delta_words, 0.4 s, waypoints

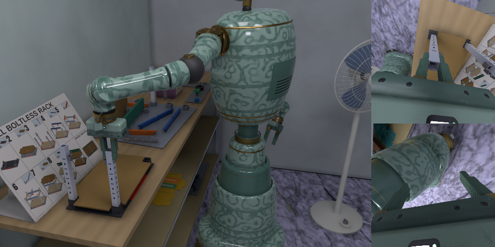R 479 967 1805, -35 87 -35, 61 49 62, 110. L -243 536 929, 0 100 0, -97 0 24, 20. Base. Camera 1566, -1 42 91, 100 2 0

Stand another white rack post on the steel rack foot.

R right 0 L left 1 down 3 away 1 tipaway 0 close 19 B500500500
